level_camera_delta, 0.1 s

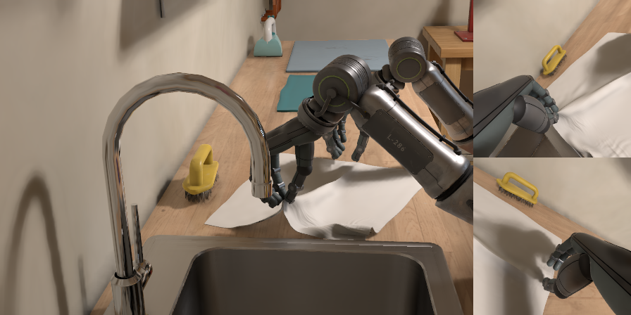R 223 495 1325, -3 100 1, -88 -3 48, 26, tips 18 34 148, 25 78 149, 5 78 149, -15 78 145, -33 81 130. L 69 456 1019, 0 100 0, 82 0 -58, 0, tips 19 -52 146, 25 -67 148, 5 -69 148, -15 -65 145, -33 -67 130. Camera 527, -2 35 94, 100 4 0

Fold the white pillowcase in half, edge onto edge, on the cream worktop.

R512506493500501498499t500500500m500500500r500500500l500500500 L499500500t500497499i500503499m500501500r500500500l500500500
